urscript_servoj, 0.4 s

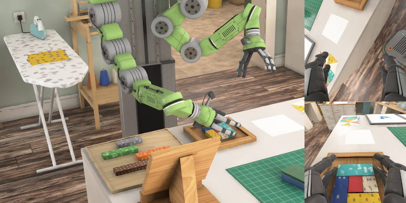R joints -16 32 16 50 93 -106 43, 570 169 45, -14 85 -50, 99 16 0, 91, tips 18 -54 146, 18 54 147, -18 54 146, -18 -55 146. L joints 65 -56 91 94 104 -162 60, 302 399 130, 47 -9 -88, -74 -59 -33, 126, tips 18 74 147, 18 -74 147, -18 -74 147, -18 74 147. Torso joints 712. Base. Camera 2163 -430 857, -90 18 -39, 22 97 -6
servoj([-0.2820, 0.5566, 0.2725, 0.8707, 1.6239, -1.8561, 0.7558]) # right
rq_move(70) # right
set_thumb([0.018, -0.054, 0.146]) # right
set_index([0.018, 0.054, 0.147]) # right
set_middle([-0.018, 0.054, 0.146]) # right
set_ring([-0.018, -0.055, 0.146]) # right
servoj([1.1404, -0.9855, 1.5919, 1.6446, 1.8199, -2.8331, 1.0455]) # left
rq_move(0) # left
set_thumb([0.018, 0.074, 0.147]) # left
set_index([0.018, -0.074, 0.147]) # left
set_middle([-0.018, -0.074, 0.147]) # left
set_ring([-0.018, 0.074, 0.147]) # left
set_torso([0.712])
set_base([0.000, 0.000, 0.0000])

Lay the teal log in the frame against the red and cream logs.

servoj([-0.2817, 0.5567, 0.2695, 0.8684, 1.6214, -1.8527, 0.7499]) # right
rq_move(53) # right
set_thumb([0.018, -0.060, 0.147]) # right
set_index([0.018, 0.060, 0.147]) # right
set_middle([-0.018, 0.056, 0.148]) # right
set_ring([-0.018, -0.055, 0.148]) # right
set_base([0.000, 0.000, 0.0002])
